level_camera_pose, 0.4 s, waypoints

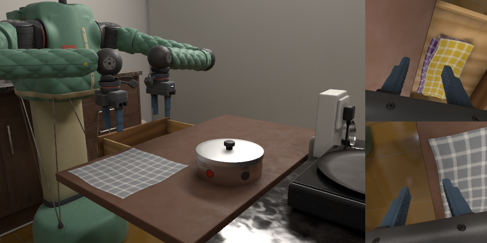R -233 275 973, 0 100 1, 77 0 -63, 50. L -86 274 1151, 0 100 0, -78 0 63, 50. Base. Camera 1146, 0 26 97, 100 2 0
R442569493500600501577500437050 L478568538500600500422500563050 B500500500

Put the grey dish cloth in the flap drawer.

R440569453500600500576500436050 L478568497500600500423500564050
